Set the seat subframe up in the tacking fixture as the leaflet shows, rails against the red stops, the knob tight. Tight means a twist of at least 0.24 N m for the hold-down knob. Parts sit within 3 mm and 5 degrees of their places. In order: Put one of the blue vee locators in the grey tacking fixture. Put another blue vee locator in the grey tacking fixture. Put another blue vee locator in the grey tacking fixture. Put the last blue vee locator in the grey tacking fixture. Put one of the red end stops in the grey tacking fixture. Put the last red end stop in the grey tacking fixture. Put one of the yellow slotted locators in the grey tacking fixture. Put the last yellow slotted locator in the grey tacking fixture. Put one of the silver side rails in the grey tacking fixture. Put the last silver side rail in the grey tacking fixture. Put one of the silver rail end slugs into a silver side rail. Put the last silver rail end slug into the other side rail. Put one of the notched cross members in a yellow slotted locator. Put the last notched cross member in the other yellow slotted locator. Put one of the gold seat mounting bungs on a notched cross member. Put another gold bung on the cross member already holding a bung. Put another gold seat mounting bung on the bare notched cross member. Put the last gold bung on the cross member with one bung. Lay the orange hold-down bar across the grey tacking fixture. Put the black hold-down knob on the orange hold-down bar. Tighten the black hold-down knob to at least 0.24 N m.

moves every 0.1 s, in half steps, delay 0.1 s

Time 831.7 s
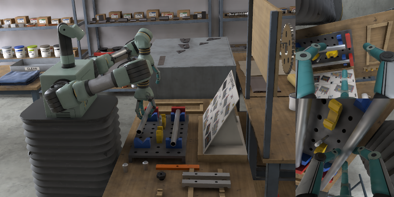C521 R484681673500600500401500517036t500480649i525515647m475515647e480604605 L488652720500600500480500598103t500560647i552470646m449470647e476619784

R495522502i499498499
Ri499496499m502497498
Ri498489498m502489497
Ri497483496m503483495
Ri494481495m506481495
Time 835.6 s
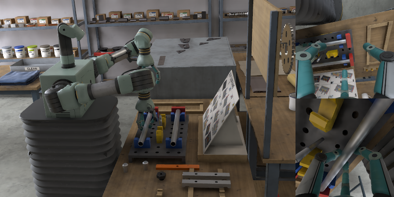C521 R485697674500600500401500514037t500484648i525519648m474518649e483615607 L488652720500600500480500598103t500560647i552470646m449470647e476619784

Ri495482495m502483495
hold
hold
hold
hold
R500496500
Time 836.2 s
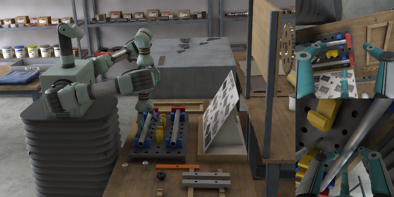C521 R484697674500600500401500514035t500482648i525516647m474515648e483615608 L488652720500600500480500598103t500560647i552470646m449470647e476619784

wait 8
R498498499t500514494i500499500m501499499
R498496499t500504499m501500500
Rt500499500i501500500m499500500
Rt500497500i502499500m497499500
R498496499t500496500i503500500m496500500
R498492499t500495500i504501500m495501500
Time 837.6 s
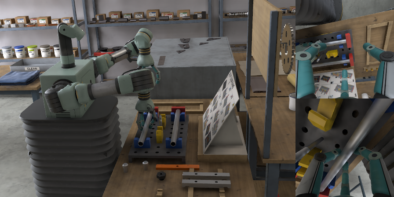C521 R484697674500600500401500514039t500480649i526518647m473518648e483615608 L488652720500600500480500598103t500560647i552470646m449470647e476619784

R498482499t500483498i512505499m489505499
R498464499t500479498i520508498m482508498
R498434499t500484498i515506499m488506499
R496406498t500493499i505502499m497502499
R496384498i497498500m504498500
